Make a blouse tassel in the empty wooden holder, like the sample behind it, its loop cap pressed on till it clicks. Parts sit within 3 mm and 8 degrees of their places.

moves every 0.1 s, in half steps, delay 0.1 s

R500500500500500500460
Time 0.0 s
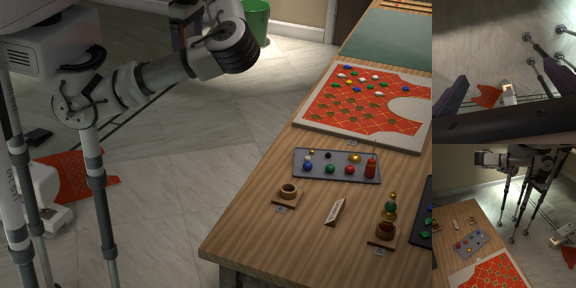C534 R480661605499600500459499409110e507620521

R508500497500500500460
R522502489500500500460
R543504477
R565506466500500500460
R581508458500500500460
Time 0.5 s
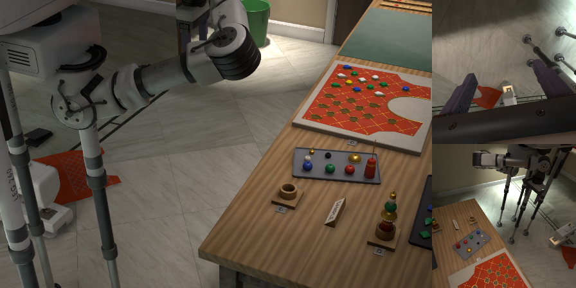C534 R488662600499600500459500409069e507623515

R592508453500500500473
R597508449
R600508449499500498500e486504448
R600508449e480490455
R597508449e485500461
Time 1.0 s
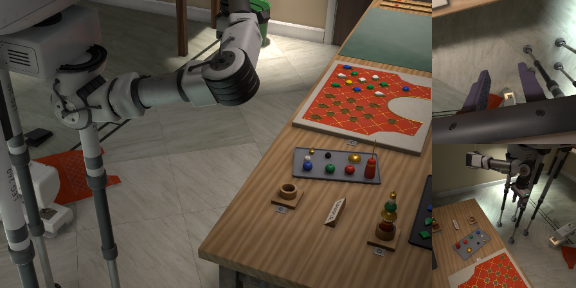C534 R514665587499600500459499409042e505627500

R597508449
R600508449
R598508451
R597510449e493494488
R598508451e490482493
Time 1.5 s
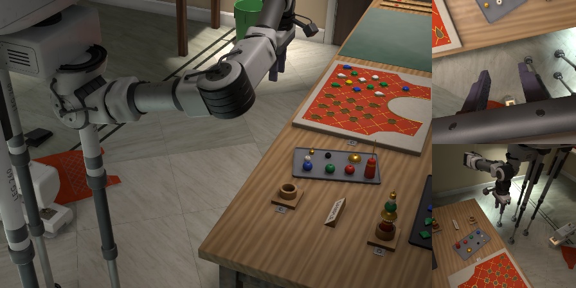C534 R540667573499600500459499409042e503630494

R598506451
R598508451500500497500
R598508451
R596508452
R596508452
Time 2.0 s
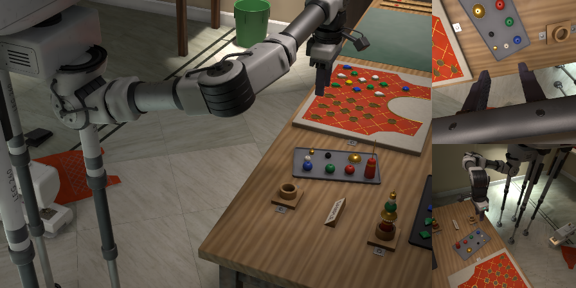C534 R567669558499600500459500409042e505631497

R598508451
R598508453
R587516459
R570528467
R547534479
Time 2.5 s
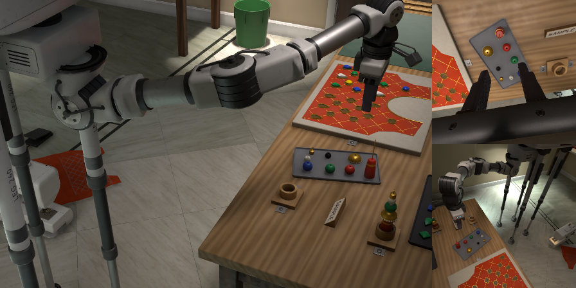C534 R590674546499600500459500409042e510634511

R524532492
R510520500
hold
hold
hold
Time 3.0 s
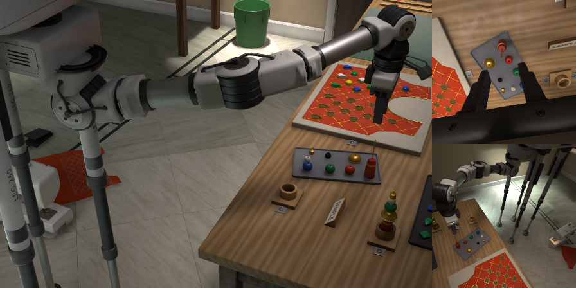C534 R594678545500600500459500409042e511636513

R500502500
R500512500
R500524503
R500544503
R501564504
R501582504
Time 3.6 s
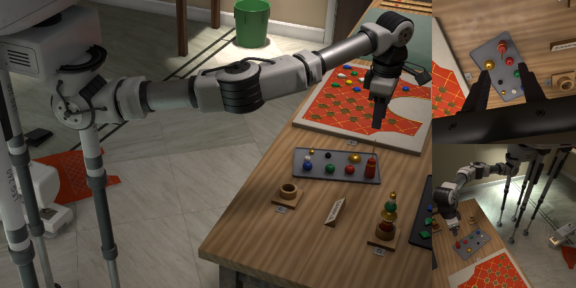C534 R593686545500600500459500409042e511641511

R499590506
R500586503
R500574503
R501560502
R500548500
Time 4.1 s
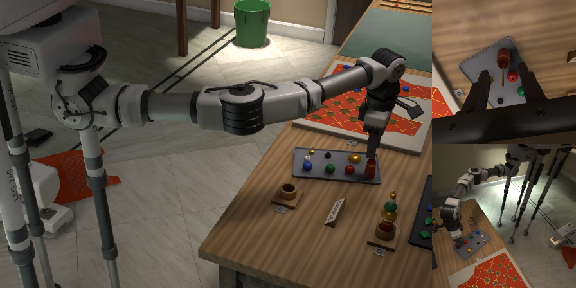C534 R593707546500600500459500409042e512651508

R500532500
R502518499499500498500
R500508500
hold
hold
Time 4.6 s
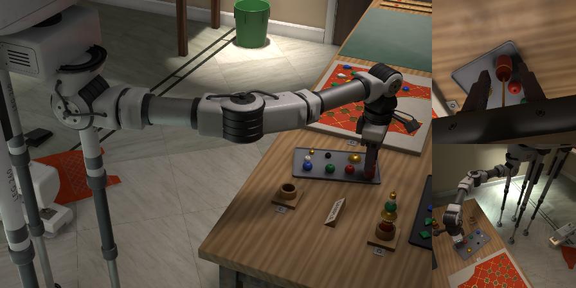C534 R593714546500600500459500409042e512654508

R500500500500500500475
hold
hold
hold
hold
hold
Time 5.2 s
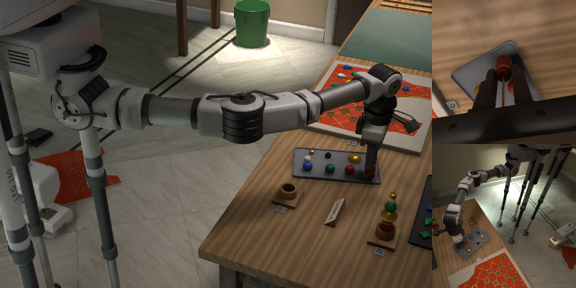C534 R593714546500600500459500409021e512654508

hold
R500500500500500500493
R500500500500500500504
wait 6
R500488500
R499472498
R489448496
R476434491
R449440479
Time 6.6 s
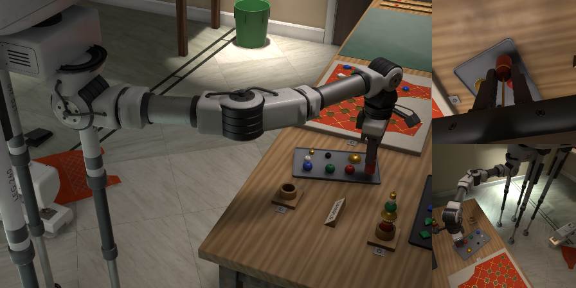C534 R592706546501600500459500409021e511649504

R423458468
R408476462
R403484461
R400488461
R400486461
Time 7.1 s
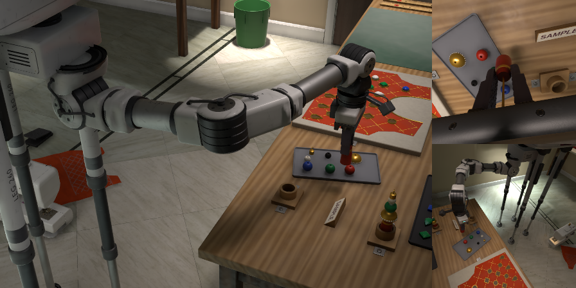C534 R570697537501600500459500409021e497644479

R401488459
R405492461
R420504468
R438518474
R463526485
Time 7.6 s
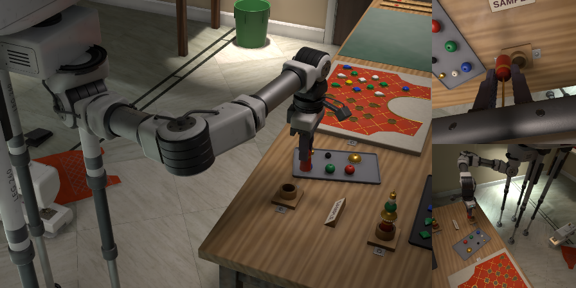C534 R546695528501600500459500409021e482643462

R484526495500500503500
R497516500
hold
R500500500
hold
